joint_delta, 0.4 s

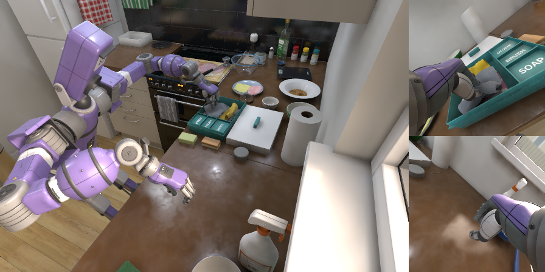R joints 140 56 -96 106 72 -68 49, 587 -211 133, 9 1 -100, 99 9 9, 28, tips 15 25 124, 21 69 125, 4 69 125, -13 69 121. L joints 99 89 -64 106 86 -48 7, 524 402 62, 17 -4 -98, -96 21 -17, 0, tips 15 -38 124, 22 -50 126, 5 -48 126, -12 -47 121. Torso joints 371. Base. Camera 812 -594 754, -25 71 -66, 96 29 -5

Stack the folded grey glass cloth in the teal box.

R500500500500500500500501t500499500i500500500m500501500 L502486503487504484485500t505461479i495525487m500513492r500500500 B500500500
